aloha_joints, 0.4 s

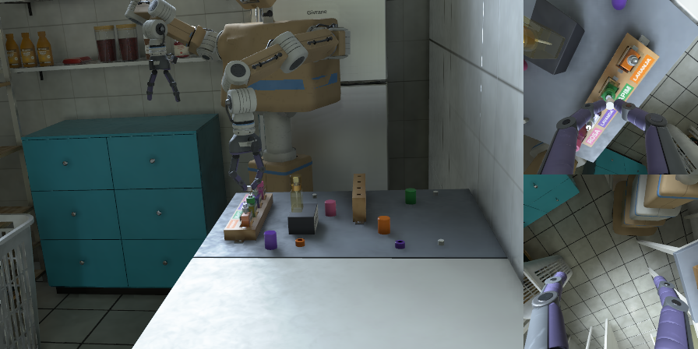R joints 132 42 -106 126 -82 32 83, 308 -269 307, 0 0 -100, 0 100 0, 126, tips 0 -74 146, 0 74 147. L joints 94 8 -134 34 -65 37 -83, 534 295 117, 0 0 -100, 89 -45 0, 9, tips 0 12 146, 0 -14 146. Torso joints 565. Base. Camera 1704 1317 581, -74 -61 -27, -62 78 -7
[1.647, 0.133, -2.333, 0.593, -1.139, 0.645, -1.453, 0.07, 0.000, 0.012, 0.146, 0.000, -0.014, 0.146, 2.311, 0.731, -1.841, 2.205, -1.438, 0.566, 1.441, 1.00, 0.000, -0.074, 0.146, 0.000, 0.074, 0.147, 0.565, 0.000, 0.000, 0.000]

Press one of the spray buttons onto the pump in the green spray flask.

[1.652, 0.154, -2.305, 0.624, -1.148, 0.613, -1.454, 0.00, 0.000, 0.006, 0.143, 0.000, -0.004, 0.142, 2.311, 0.731, -1.841, 2.205, -1.438, 0.566, 1.441, 1.00, 0.000, -0.074, 0.146, 0.000, 0.074, 0.147, 0.565, 0.000, 0.000, 0.000]
